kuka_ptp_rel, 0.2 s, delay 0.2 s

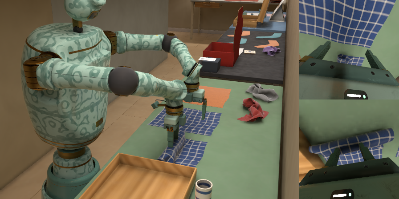R joints 104 8 -114 86 -106 79 -126, 484 -5 857, 0 0 -100, 0 100 0, 61. L joints 96 42 -99 101 114 -95 -4, 499 202 882, 0 0 -100, 100 -3 0, 110. Torso joints 286. Base. Camera 807 -1144 1512, -32 87 -38, 94 35 0

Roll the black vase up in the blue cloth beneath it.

R: PTP_REL {A1 -0.24, A2 -0.35, A3 -0.02, A4 -1.91, A5 0.51, A6 0.18, A7 -1.68}
L: PTP_REL {A1 0.00, A2 -0.03, A3 0.00, A4 -0.05, A5 0.01, A6 -0.01, A7 -0.01}
